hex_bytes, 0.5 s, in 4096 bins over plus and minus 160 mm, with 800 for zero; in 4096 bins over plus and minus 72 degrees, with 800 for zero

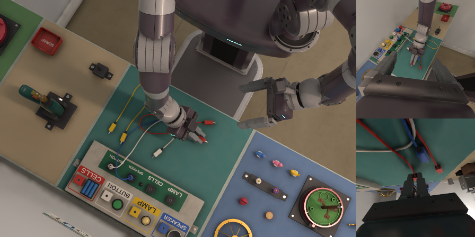R 73 1353 231, 55 77 -32, 45 5 89, 12. L 178 1088 265, -81 58 -4, 10 21 97, 94. Base. Camera 1385, 1 98 21, 100 -1 0

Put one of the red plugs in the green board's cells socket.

73855D5B286490E3DBFFF8018047FD800800800000800800800
